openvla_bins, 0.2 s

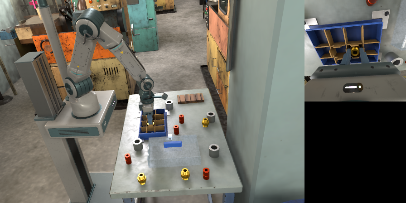R -9 101 1274, 11 85 52, -3 53 -85, 27. Base. Camera 796, -11 -85 -52

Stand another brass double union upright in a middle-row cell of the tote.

127 123 125 128 128 128 63 128 128 128
